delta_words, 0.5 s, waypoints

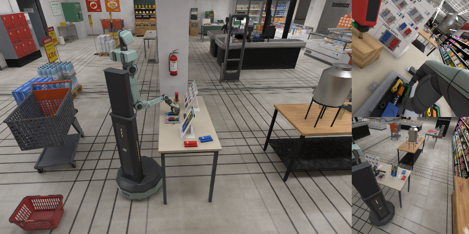R -7 1232 2109, 1 100 0, 100 -1 7, 23, tips 19 27 148, 20 85 150, 8 52 82, -13 50 72. Base. Camera 2133, 0 52 85, 100 0 0

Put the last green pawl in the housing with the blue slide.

R right 0 open 2t500498500i500501500m500500499r500500499 B500500500
